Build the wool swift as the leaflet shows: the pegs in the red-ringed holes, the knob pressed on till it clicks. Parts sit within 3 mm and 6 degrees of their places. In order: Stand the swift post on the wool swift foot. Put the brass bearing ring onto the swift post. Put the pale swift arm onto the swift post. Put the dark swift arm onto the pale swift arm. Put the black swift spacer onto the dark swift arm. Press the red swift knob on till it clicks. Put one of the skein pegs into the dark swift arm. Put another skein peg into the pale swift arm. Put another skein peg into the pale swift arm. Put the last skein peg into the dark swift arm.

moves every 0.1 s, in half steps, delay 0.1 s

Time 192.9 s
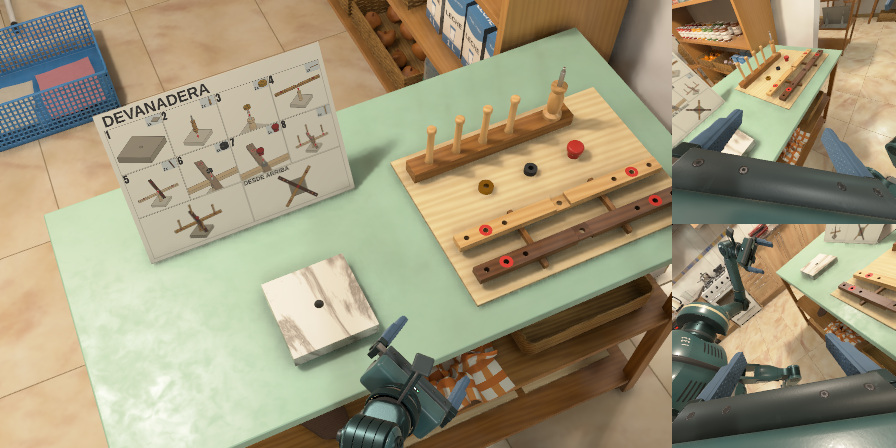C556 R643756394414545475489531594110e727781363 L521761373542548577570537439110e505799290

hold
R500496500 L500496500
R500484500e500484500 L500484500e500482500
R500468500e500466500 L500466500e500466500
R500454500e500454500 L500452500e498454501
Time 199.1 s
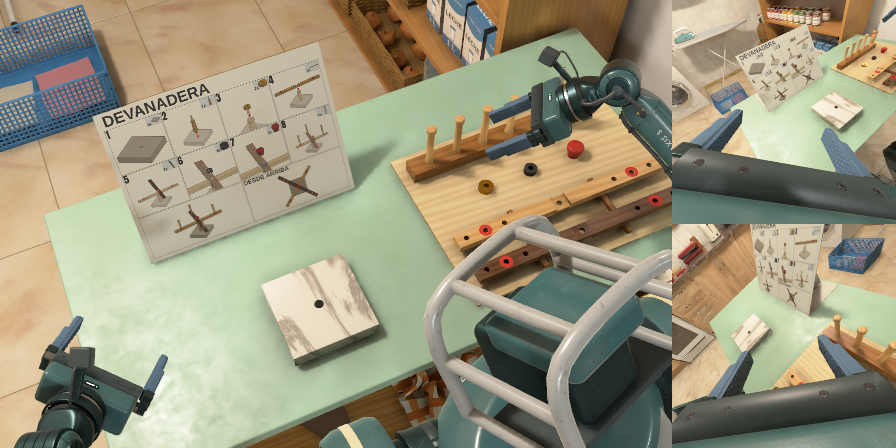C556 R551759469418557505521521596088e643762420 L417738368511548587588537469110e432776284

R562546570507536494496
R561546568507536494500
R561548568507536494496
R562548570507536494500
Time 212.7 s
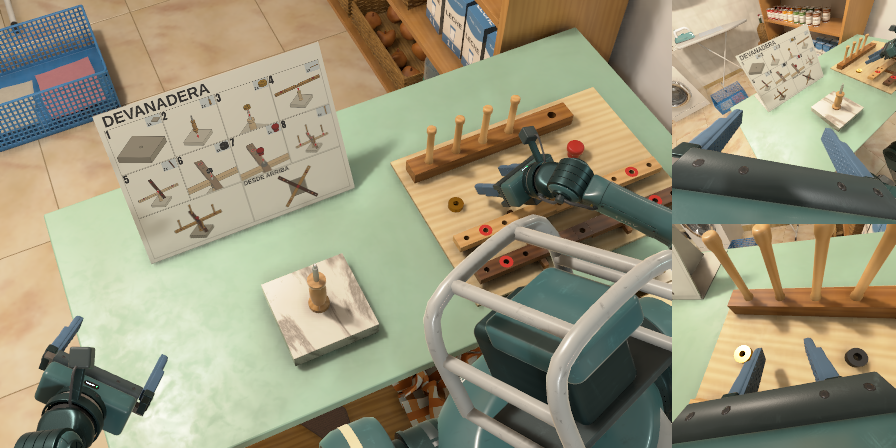C556 R557811484452569554576501565055e646776411 L417738368511548587588537469110e432776284

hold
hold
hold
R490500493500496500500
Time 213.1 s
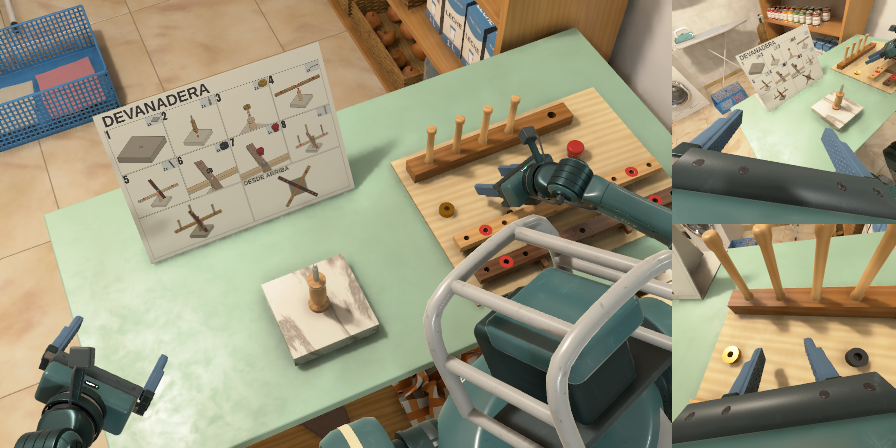C556 R557811484452569554576501565055e646776411 L417738368511548587588537469110e432776284

R475498484500494500500
R457498473500490500500
R442498465500486500500
R437500462499484498500e473510514
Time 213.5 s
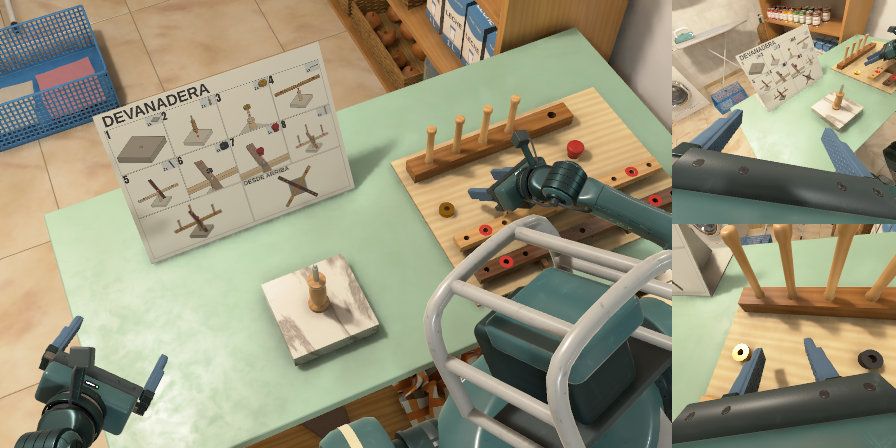C556 R552811481449569552572501569055e644777412 L417738368511548587588537469110e432776284

R440500463499484498500
R454498471500488500500
R467500480500492500500
R482500488500494500500
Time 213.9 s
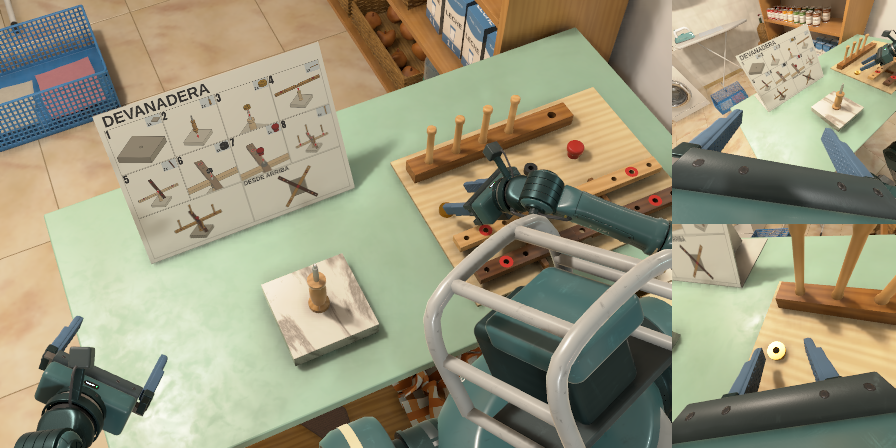C556 R540810473445569546565501576055e638780415 L416738368511548587588537469110e432776284

hold
hold
hold
hold
R495514504500500500496
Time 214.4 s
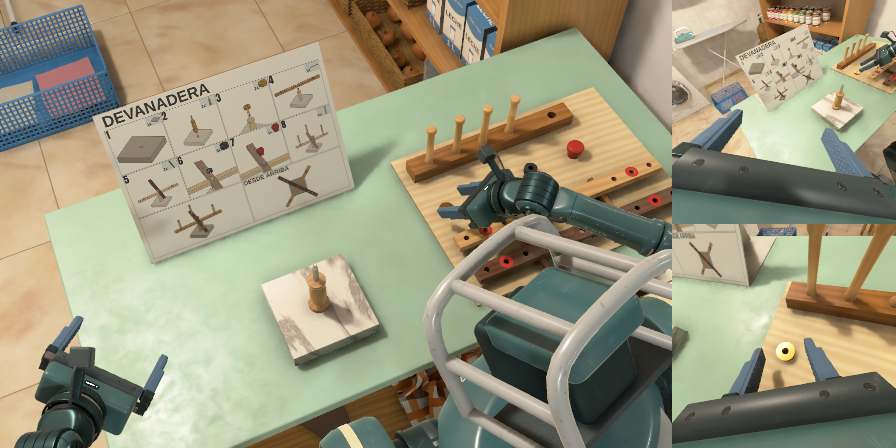C556 R538810471443569545563501578055e637780415 L417738368511548587588537469110e432776284

R490528507500502500493
R488534508
R488530508
R493518504
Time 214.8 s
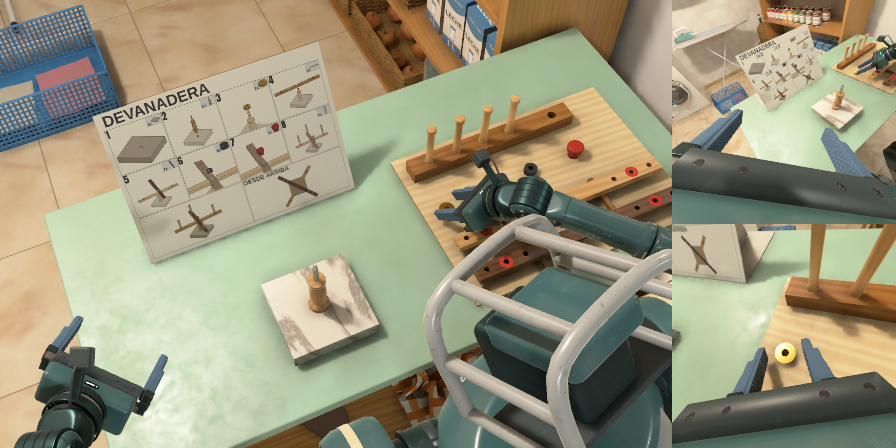C556 R536815473444569545563501577048e635782415 L416738368511548587588537469110e432776284

hold
hold
R500500500500500500460
R500500500500500500460
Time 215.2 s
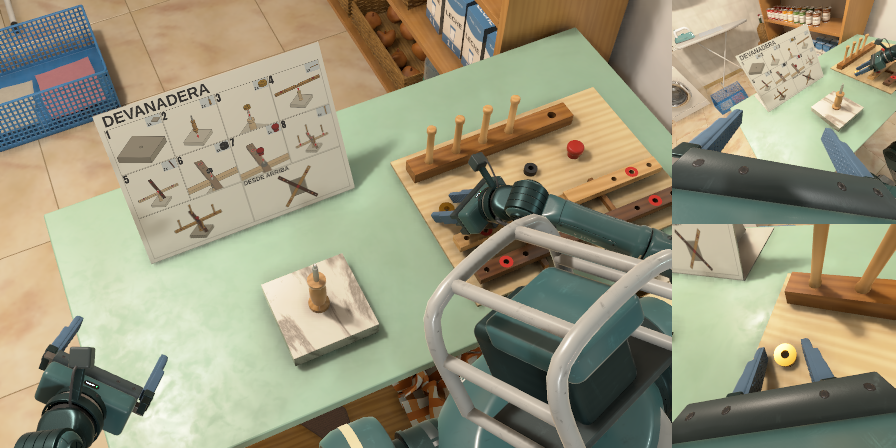C556 R535817473444569545563501577047e634784415 L417738368511548587588537469110e432776284

R500500500500500500460
R500500500500500500466
hold
hold
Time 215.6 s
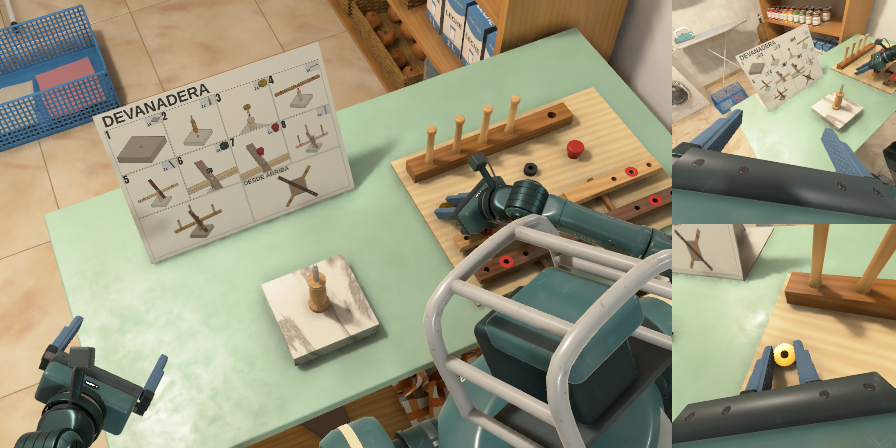C556 R535817473444569545563501577027e634784415 L417738368511548587588537469110e432776284

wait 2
R500494500
R500484500
R498470499
R492460494500496500500
R474452476500490500500
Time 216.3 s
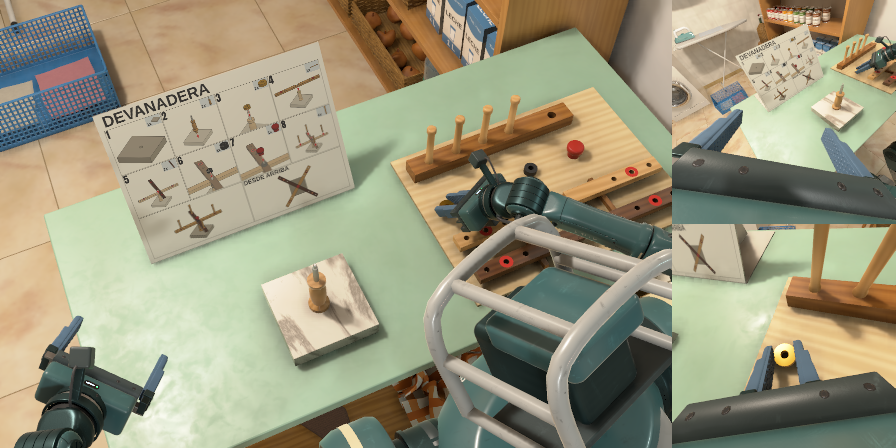C556 R535814473444569545563501577027e634783416 L417738368511548587588537469110e432776284

R456448456500484500500
R444450443500482500500
R439454439500478500500
R436456435500478500500
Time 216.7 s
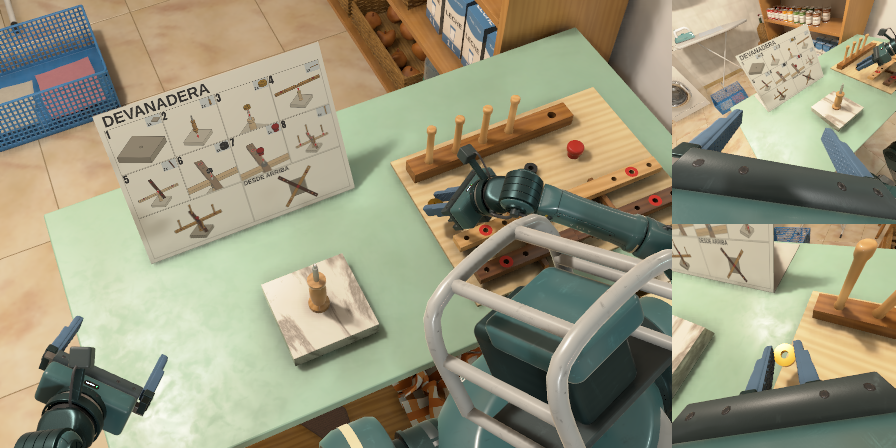C556 R527803464439569539555501584027e630781419 L417738368511548587588537469110e432776284

R435456433500478500500e457490525
R435456433498476501500
R436454435498476501500
R438456435500478500500
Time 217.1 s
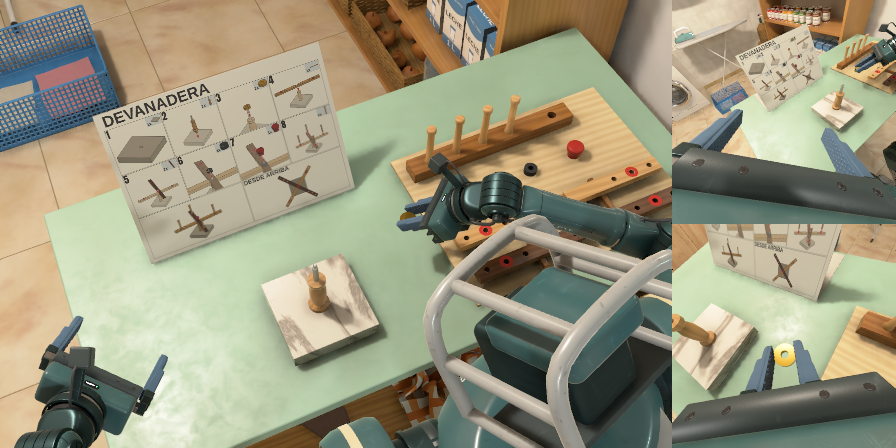C556 R513794450434569528540501592027e620779424 L417738368511548587588537469110e432776284

R438456435501478502500
R438456435501476502500
R438454435500476500500
R441458438500480500500
